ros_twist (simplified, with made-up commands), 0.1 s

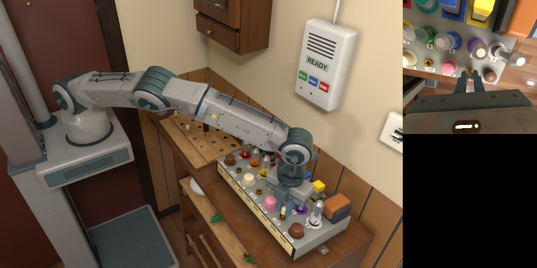R 456 -579 101, 0 0 -100, 31 -95 0, 15. Base. Camera 39 -954 776, 34 71 -61, 88 -46 -5

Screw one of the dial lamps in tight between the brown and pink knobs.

twist: {linear: {x: 0.001, y: -0.003, z: -0.003}, angular: {x: -0.01, y: 0.00, z: -2.08}}
gripper: {position: 0.010}
cmd_vel: {linear: {x: 0.000, y: 0.000}, angular: {z: 0.00}}
